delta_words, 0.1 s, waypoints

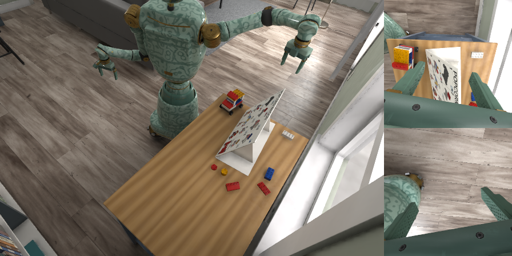R -556 1061 1330, -1 100 -1, -95 0 32, 110. L 531 637 937, 1 100 0, 65 -1 -76, 78. Base. Camera 1741, 4 78 63, 100 -6 0

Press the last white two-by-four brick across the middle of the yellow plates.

R right 0 ccw 1 L near 1 cw 1 B450543454
